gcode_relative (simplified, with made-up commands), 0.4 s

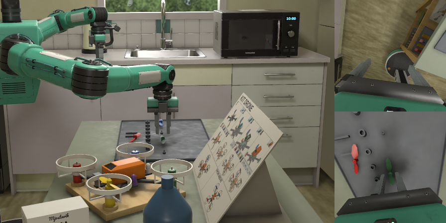R 566 -342 842, 0 0 -100, 98 -20 0, 28. L 417 277 1023, 0 0 -100, 0 -100 0, 110. Base. Camera 158 -2013 1341, 24 94 -24, 97 -25 -1

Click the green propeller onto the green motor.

T1 G91 G1 X0.2 Y-0.3 Z-7.2 A-0.1 B0.2 C-0.1 S28.5
